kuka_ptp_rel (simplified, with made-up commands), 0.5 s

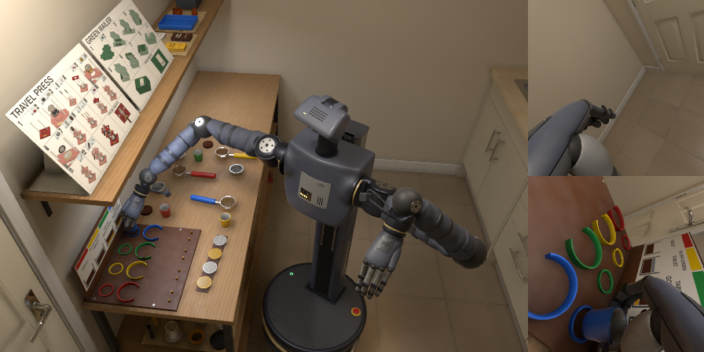R joints 59 90 -89 74 132 -20 -85, 473 -673 74, 23 -41 -88, 87 50 0, 43, tips 14 15 125, 24 73 125, 6 73 126, -10 43 56, -22 42 51. L joints 112 73 -60 112 92 -106 39, 420 350 485, 0 0 -100, -100 0 0, 96, tips 15 12 123, 21 -106 124, 4 -106 125, -13 -107 122, -28 -104 102. Torso joints 692. Base. Camera 1136 538 1440, -60 -45 -66, -59 81 -1

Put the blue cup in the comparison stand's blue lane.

R: PTP_REL {A1 -2.08, A2 -1.54, A3 -0.66, A4 -1.78, A5 6.74, A6 1.67, A7 -6.36}
R: GRIP(27.8)
